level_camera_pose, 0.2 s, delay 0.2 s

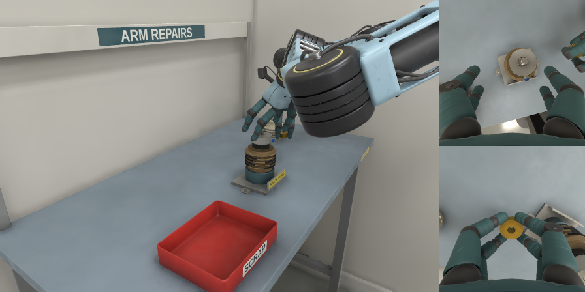R 197 329 931, 0 100 0, -14 0 -99, 10, tips 19 -13 129, 19 12 130, -19 14 130, -19 -15 130. L 119 258 776, -28 90 34, 78 0 63, 97, tips 19 57 131, 19 -57 131, -19 -57 131, -19 57 131. Base. Camera 438, 0 37 93, 100 1 0
R549582483500600500486500401010t500500500i500500500m500500500r500500500 L530564444472590534578500563097t500500500i500500500m500500500r500500500 B500500500

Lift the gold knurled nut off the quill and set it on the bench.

R554602489500600500449500414000t499505498i500489495m500488495r500512495 L530583453474590536581499559098
